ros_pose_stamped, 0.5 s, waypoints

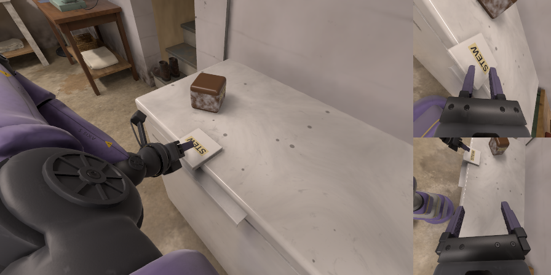R 303 -34 317, 15 74 -65, 89 19 42, 68. L 256 338 54, 82 25 -52, 55 -60 58, 26. Camera 94 62 432, 44 51 -73, 76 -65 0
right_pose: {position: {x: 0.3034, y: -0.0336, z: 0.3169}, orientation: {x: -0.505, y: -0.756, z: -0.386, w: 0.158}}
right_gripper: {position: 0.0680}
left_pose: {position: {x: 0.2563, y: 0.3380, z: 0.0544}, orientation: {x: 0.754, y: 0.435, z: 0.479, w: 0.111}}
left_gripper: {position: 0.0258}

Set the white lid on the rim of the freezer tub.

right_pose: {position: {x: 0.3040, y: -0.0332, z: 0.3167}, orientation: {x: -0.505, y: -0.755, z: -0.386, w: 0.157}}
left_pose: {position: {x: 0.2178, y: 0.3316, z: 0.0344}, orientation: {x: 0.535, y: 0.546, z: 0.573, w: 0.296}}
left_gripper: {position: 0.0228}
